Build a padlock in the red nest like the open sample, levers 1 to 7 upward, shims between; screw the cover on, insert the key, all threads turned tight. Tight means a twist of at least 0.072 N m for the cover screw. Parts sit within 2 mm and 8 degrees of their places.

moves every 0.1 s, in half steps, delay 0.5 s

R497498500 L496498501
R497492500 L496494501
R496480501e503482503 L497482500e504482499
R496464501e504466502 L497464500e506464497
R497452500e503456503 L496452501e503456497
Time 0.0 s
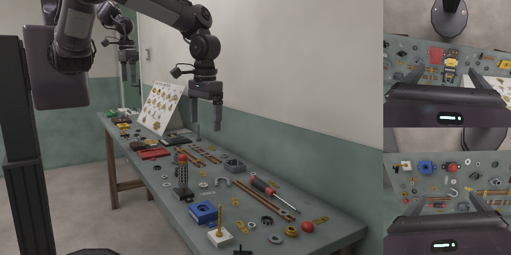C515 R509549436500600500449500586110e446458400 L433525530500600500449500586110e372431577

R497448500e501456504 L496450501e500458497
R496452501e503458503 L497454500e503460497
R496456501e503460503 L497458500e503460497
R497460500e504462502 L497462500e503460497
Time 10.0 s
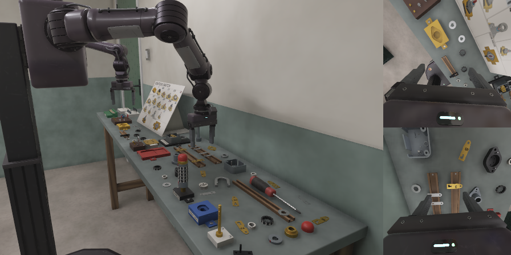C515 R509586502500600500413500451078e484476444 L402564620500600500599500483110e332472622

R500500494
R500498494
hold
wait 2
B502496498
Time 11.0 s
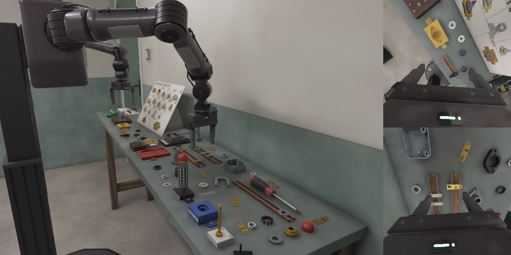C515 R510586502500600500413500451078e484476444 L402564619501600500599499483110e331472622

B516461485
B511473489
R484490509
hold
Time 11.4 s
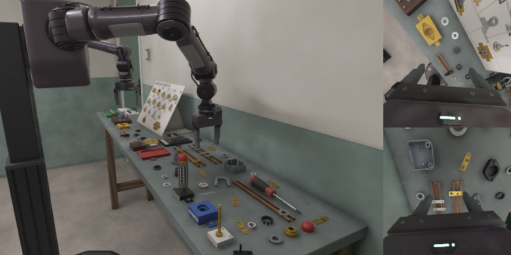C515 R516585494501600499412501453078e489476438 L411564614501600499598499481110e340472618

hold
hold
hold
hold
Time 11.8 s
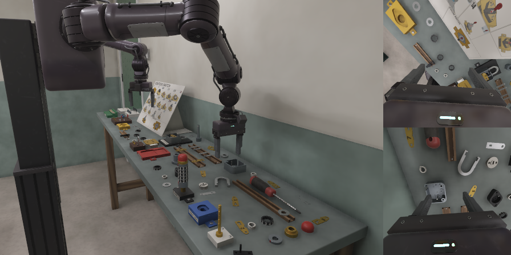C515 R532587475500600501410500457078e501476420 L432563599500600501597500477110e359473608

hold
hold
hold
hold
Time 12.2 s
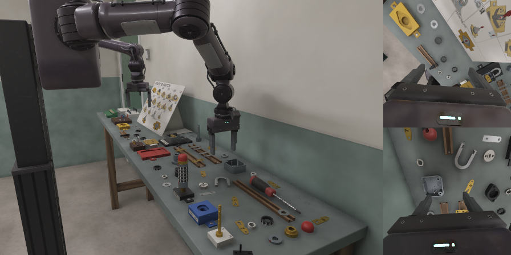C515 R528586479501600500410500457078e500476422 L428564603501600499597499477110e359472609

R510506504
R527516508
R535520511
R535518514
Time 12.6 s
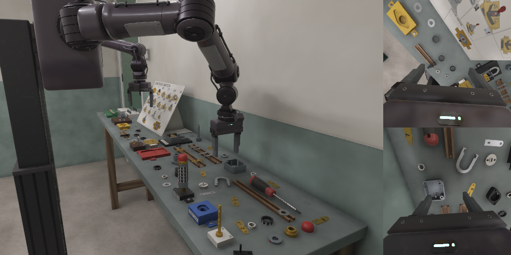C515 R530587477500600500410500457078e500476421 L430564601500600500597500477110e359472609

R524514511
R511508506
R506502500
R501498499
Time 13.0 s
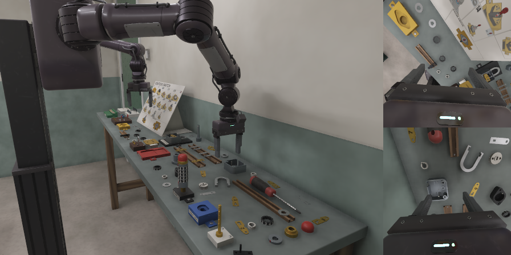C515 R534589480500600500410500457078e501479426 L429564602501600500597499477110e359472609

hold
hold
hold
R500514497500498500500
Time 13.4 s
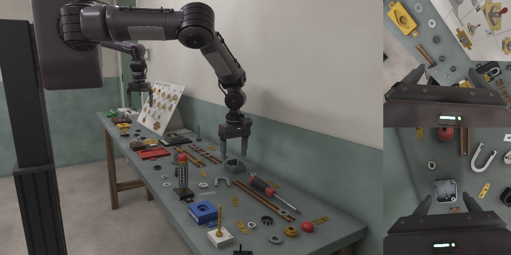C515 R538591482500600500410500457078e502481430 L429564602501600500597499477110e359472609

R502528496
R500534497
R500532497
R499524499
R497512497
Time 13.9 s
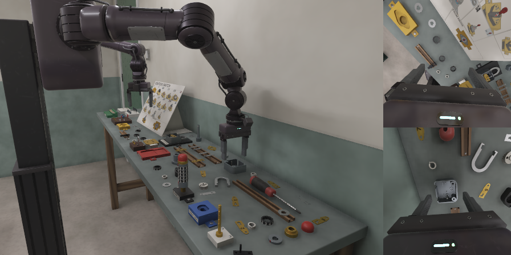C515 R539593482500600500410500456078e502482431 L429564602501600500597499477110e359472609

R497504497
hold
hold
hold
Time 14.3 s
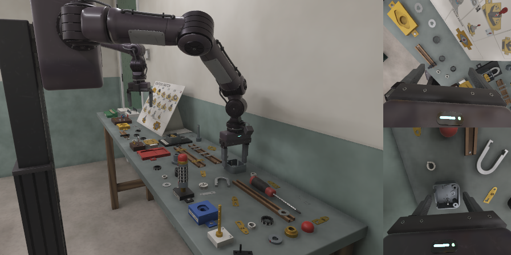C515 R539599481500600500410500456078e501485433 L429564602501600500597499477110e359472609

hold
R500498497
hold
R499498496
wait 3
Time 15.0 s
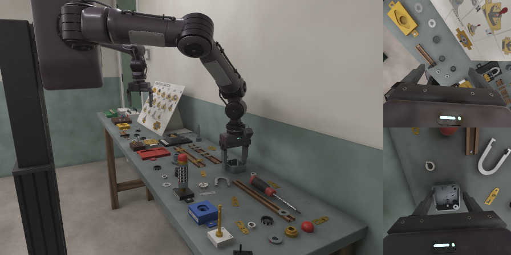C515 R539600481500600500410500456078e501486433 L429564602501600500597499477110e359472609

R499498499500500500460
R499498499500500500460
R499500499500500500460
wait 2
R497498497500500500460
R497498497500500500490
R499498499500500500490
R499498499500500500490
hold
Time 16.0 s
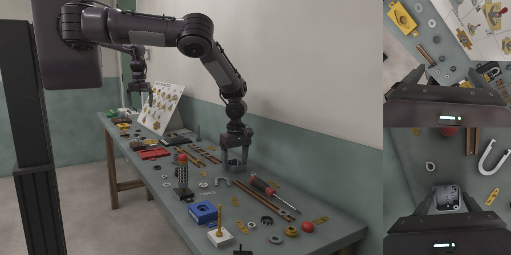C515 R539600481500600500410500456071e501486433 L429564602501600500597499477110e359472609

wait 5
R497480497
R497458497
R494436500e503464489
R484426504e500456486
R463436513e500464486
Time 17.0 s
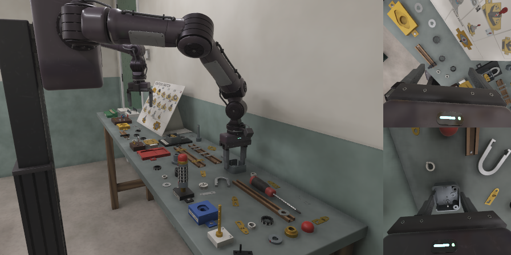C515 R539600481500600500410500456061e501486433 L429564602501600500597499477110e359472609

R440458524e500476492
R417480535e500490503
R401492541e501498510
R391498545e502504520
